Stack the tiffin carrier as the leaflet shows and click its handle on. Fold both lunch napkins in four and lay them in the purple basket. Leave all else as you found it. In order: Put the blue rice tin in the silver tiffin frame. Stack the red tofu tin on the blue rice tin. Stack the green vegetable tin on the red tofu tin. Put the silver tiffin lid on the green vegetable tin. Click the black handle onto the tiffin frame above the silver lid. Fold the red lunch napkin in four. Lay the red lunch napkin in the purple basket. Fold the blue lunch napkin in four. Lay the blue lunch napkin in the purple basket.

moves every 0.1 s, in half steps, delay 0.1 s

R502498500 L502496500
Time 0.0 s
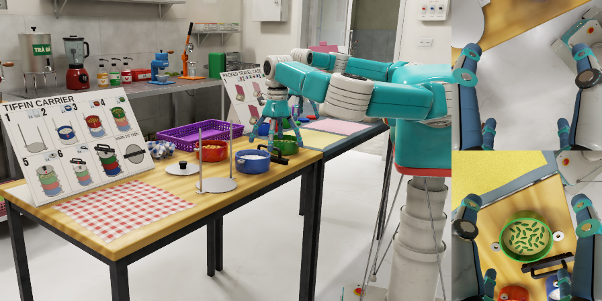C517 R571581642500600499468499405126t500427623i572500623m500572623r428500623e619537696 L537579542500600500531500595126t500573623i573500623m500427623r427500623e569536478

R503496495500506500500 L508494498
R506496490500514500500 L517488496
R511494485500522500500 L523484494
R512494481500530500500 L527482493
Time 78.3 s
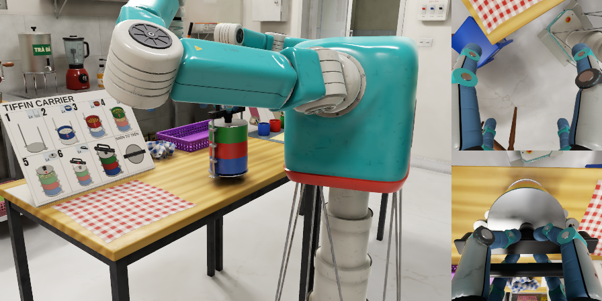C517 R503559561499600500401499489026t500482621i520500622m500521622r478500622e546517620 L473535459500600500540500592126t500573623i573500623m500427623r427500623e473512393

R547488573
R548488570e580488542
R548488570e583482535
R546488571
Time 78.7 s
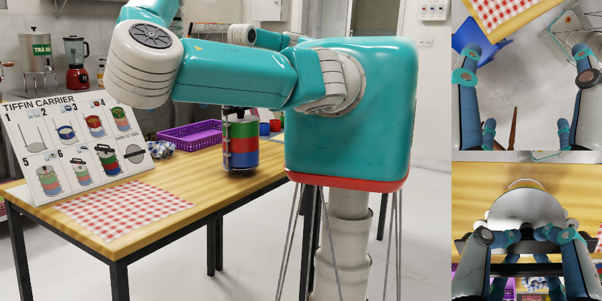C517 R513560577499600500401499489026t500481621i520500622m500521622r478500622e563516630 L473535460500600500540500592126t500573623i573500623m500427623r427500623e473512393

R546488571
R548488570
R549490572
R549490572
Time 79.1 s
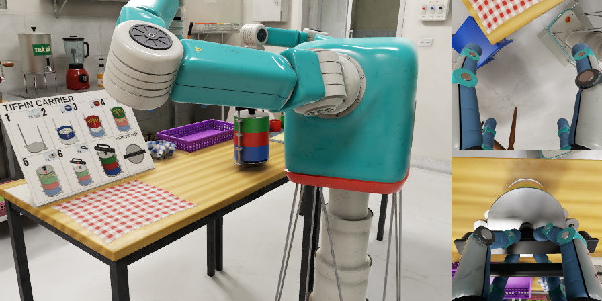C517 R523560594498600500401498489026t500482621i520500622m500521622r478500622e582513636 L473535460500600500540500592126t500573623i573500623m500427623r427500623e473512393

R546488571
R546488571
R546488569
R543490564
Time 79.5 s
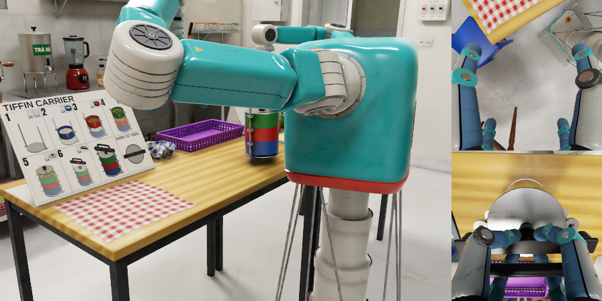C517 R533560610498600500401498489026t500482621i520500622m500521622r478500622e601509636 L473535460500600500540500592126t500573623i573500623m500427623r427500623e473512393

R538496552
R522508532
R509518512
R502518501
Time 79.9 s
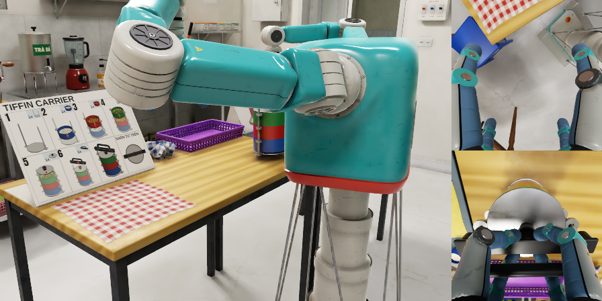C517 R540562622498600500401498489026t500482621i520500622m500521623r478500622e613505634 L473535460500600500540500592126t500573623i573500623m500427623r427500623e473512393

R501510498
R503500495
hold
hold
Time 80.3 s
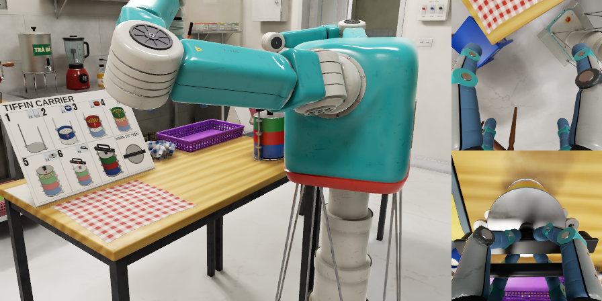C517 R540566622498600500401498489026t500482621i520500622m500521623r478500622e613506634 L473535460500600500540500592126t500573623i573500623m500427623r427500623e473512393

R502490500500500498500
hold
R501490498
R501498498t500527482i462500470m500461469r539500469
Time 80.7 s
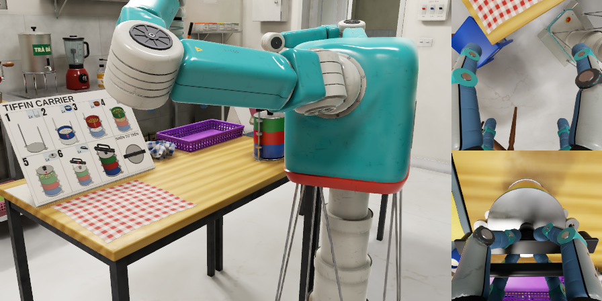C517 R541566622499600500401499489026t500481621i520500622m500521622r479500622e612506634 L473535460500600500540500592126t500573623i573500623m500427623r427500623e473512393

Rt500510496i485500493m500484493r516500493
Rt500499500i501500500m500501500r499500500
Rt500498500i502500500m500502500r498500500
Rt500498499i503500500m500503500r497500500
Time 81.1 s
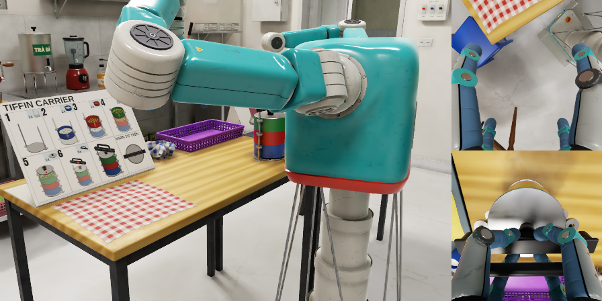C517 R541566622499600500401499489029t500479622i521500622m500522623r478500623e612506634 L473535459500600500540500592126t500573623i573500623m500427623r427500623e473512393

Rt500498499i503500500m500504500r496500500
Rt500488500i513500500m500514500r488500500
Rt500482500i519500500m500516500r485500500
Rt500482500i518500500m500512500r488500500
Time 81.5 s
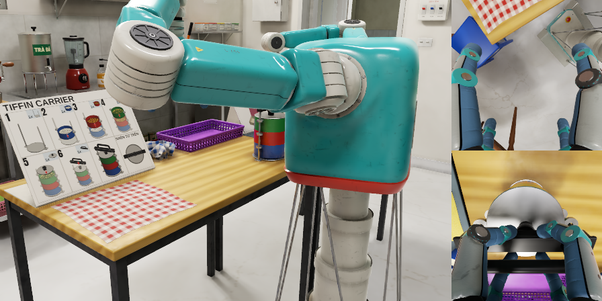C517 R541566622499600500401499489041t500473622i527500623m500527623r472500623e612506634 L473535459500600500540500592126t500573623i573500623m500427623r427500623e473512393

Rt500493500i508500500
Rt500500501i501500500
Ri498500500
Rm500501500
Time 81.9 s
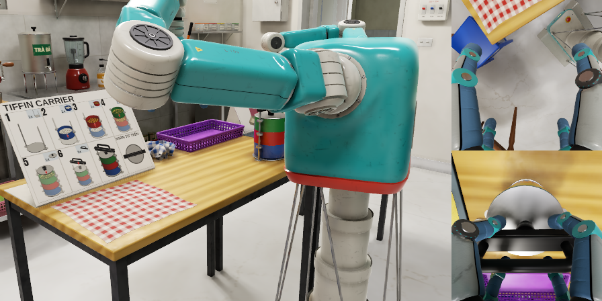C517 R541566622499600500401499489066t500460623i541500623m500539623r461500623e612506634 L473535459500600500540500592126t500573623i573500623m500427623r427500623e473512393

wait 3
R502494500
R500478500
R500458500
R502440500
R502432500
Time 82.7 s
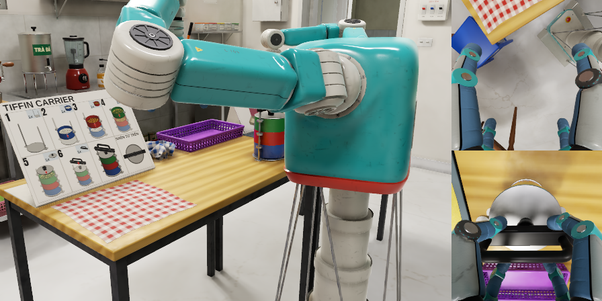C517 R540562622499600500401499489066t500460623i540500623m500540623r461500623e612505634 L473535459500600500540500592126t500573623i573500623m500427623r427500623e473512393

R501434498
R500444498e500484498
R500466500
hold
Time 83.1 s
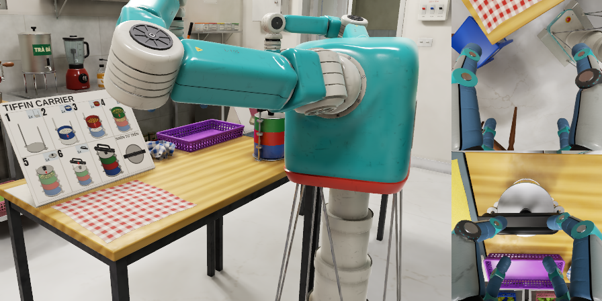C517 R541549622499600500401499489066t500460623i540500623m500540623r461500623e612502633 L473535459500600500540500592126t500573623i573500623m500427623r427500623e473512393

hold
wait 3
Li501500499r499500499
Li507500497r493500497
Li514500493r486500493
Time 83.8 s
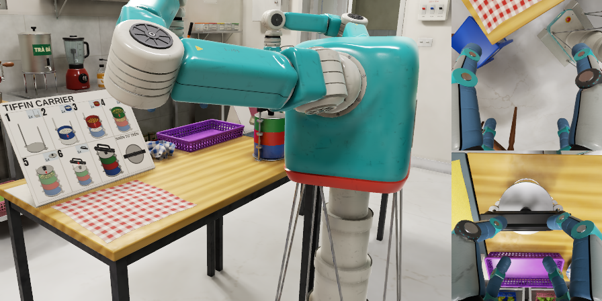C517 R541548622499600500401499489066t500460623i540500623m500540623r461500623e612501633 L473535459500600500540500592126t500573623i573500623m500427623r427500623e473512393

Li514500492r486500492
Li513500491r487500491
Li511500492r489500492
Li509500493r491500493
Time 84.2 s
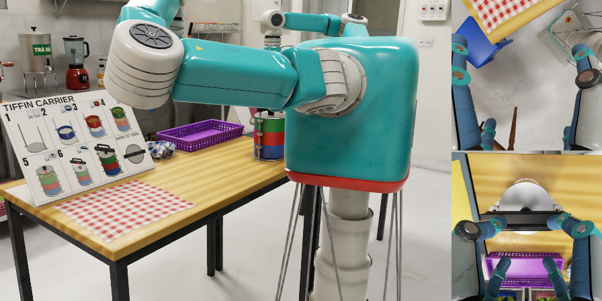C517 R541548622499600500401499489066t500460623i540500623m500540623r461500623e612502633 L473535459500600500540500592126t500573623i587500615m500427623r413500615e473512393

hold
hold
Rt500498501i502500501m500502501r497500501
Rt500490502i514500502m500510502r485500502
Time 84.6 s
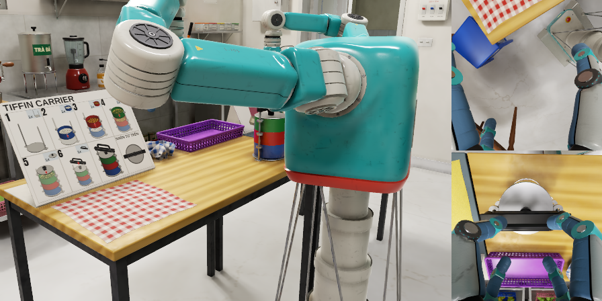C517 R540548622499600500401499489066t500460623i540500623m500540623r461500623e612502633 L473535459500600500540500592126t500573623i596500609m500427623r404500609e473512393

Rt500480502i532500500m500521502r467500500
Rt500475500i545500490m500528500r455500490
Rt500479498i540500485m500524498r460500485
Rt500486497i526500486r474500486
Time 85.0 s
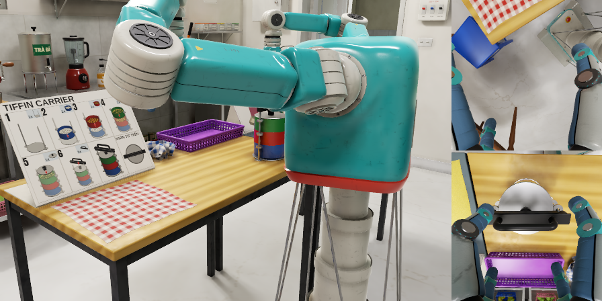C517 R540548622499600500401499489112t500438625i577500621m500563625r424500621e612501633 L473535459500600500540500592126t500573623i596500609m500427623r404500609e473512393

Ri513500491r487500491
Ri506500495r494500495
hold
Ri502500498r497500497
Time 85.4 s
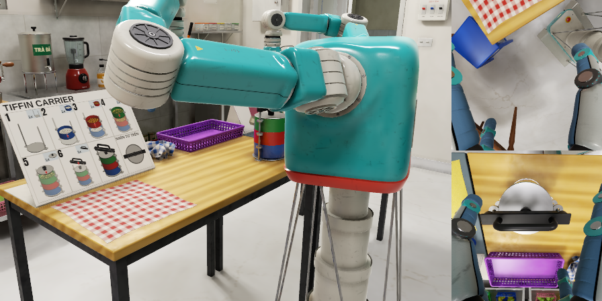C517 R540548622499600500401499489126t500428623i594500610m500572623r406500611e612501633 L473535459500600500540500592126t500573623i596500609m500427623r404500609e473512393

R498500490498496500500t500510501i502500498m500492500r498500498 L500502500500498500500t500492500m500509500
R490506476498486500500t500514501m500488500 L496512501500492500500t500488500m500512500e503500495
R479512458500476500500t500512500m500489499 L490520502500488500500t500489500m500511500e506492492
R472516445502468501500t500508499m500490499 L488522503500486500500t500491499m500510499e508488490
R470518437500464502500t500505500m500489500 L489526505500484500500t500494500m500511500e506490492
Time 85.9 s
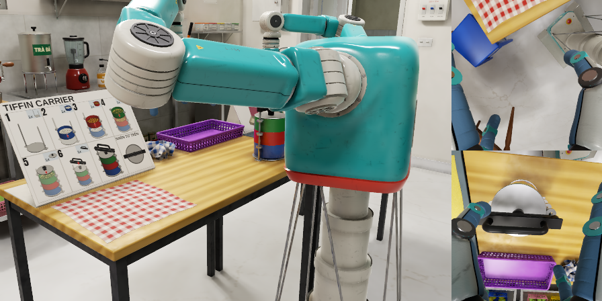C517 R538549617499600500402499480108t500440624i594500610m500561624r407500611e609503634 L472538460500600500535500594110t500562623i596500609m500438624r404500609e474511392

R470516435500464500500t500505500m500488500 L487530505500482500500t500495500m500511500e504496493
R470514435500464500500t500505500m500488500 L485534506500480500500t500495500m500512500e501502498
R468510436500462500500t500506500m500488500 L485534506500480500500t500493500m500512500e498510500
R470508435500462500500t500507500m500488500 L485534506500480500500t500492500m500512500e496518501
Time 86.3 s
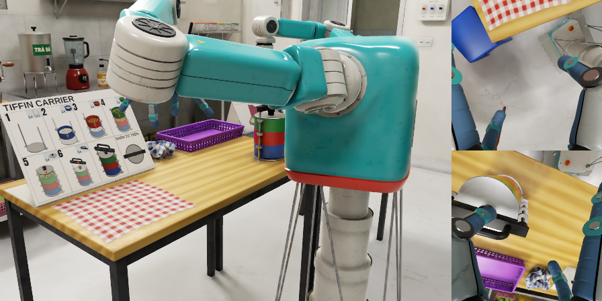C517 R531553603499600500411499454089t500447623i594500610m500549623r407500611e596508637 L469545461500600500522500598091t500555623i596500609m500451623r404500609e474510391

R469502433500464500500t500508500m500488500 L485536506500480500500t500492500m500512500
R467500434500464500500t500508500m500488500 L485536506500478500500t500492500m500512500
R467500434500462500500t500508500m500495500 L485534506500478502500t500493500m500505500
R469502433500462500500t500511500m500495500 L485534506500480502500t500489500m500505500
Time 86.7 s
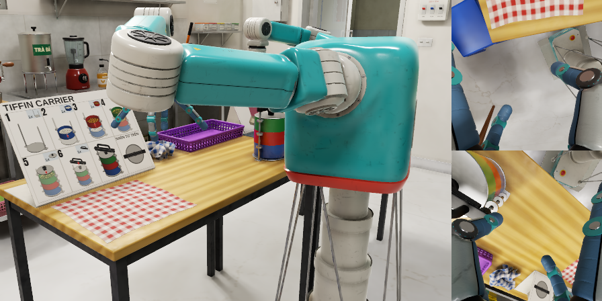C517 R524555589499600500428499431066t500456623i594500610m500535623r407500611e579513635 L465553462500600500506500600067t500545623i596500609m500465623r404500609e473514392

R470506435500464500500t500512500m500496500 L487534505500480500500t500488500m500504500
R470512437500464500500t500504499i502500498m500492498 L487534505500480500500t500496500m500503500
R471520439500464500500t500517494i500500499m500473489r499500499 L485534506500480500500t500490497i498500502m500519494r502500502
R471526441500462500500t500505499i502500498m500494499r497500497 L485534506502480500500t500496500i501500500m500501500r499500500
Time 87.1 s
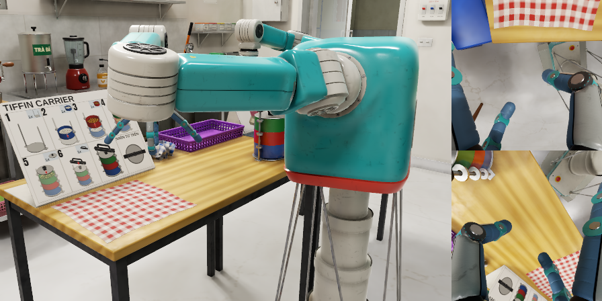C517 R517557574499600500450500413048t500467623i594500610m500529623r407500611e562516630 L461561464500600500491500600050t500533623i596500609m500470623r404500609e472518393

R473532443498462500500t500517495i501500499m500483493r499500499 L485534506502480500500t500489497i499500501m500513495r501500501
R473536443498464500500t500495503i503500497m500514505r497500497 L484534504500478500500t500500501i501500499m500492502r499500499
R474538445500464500500 L485534506500478500500
R474538445500464500500 L485534506500480500500i503500497r497500497
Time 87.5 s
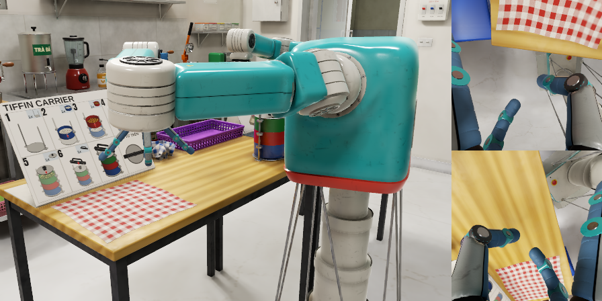C517 R511564562500600499476499403021t500480620i592500612m500514618r408500612e550522622 L458569465500600500475500597033t500525622i594500610m500479620r406500610e472522394

R474538445500462502500 L487534505500480500500m500496501
R474538445500462502500 L487534505500480502500
R476538444500464500500 L485534506500480502500i502500498r498500498
R476538444500464500500 L485534506500480500500
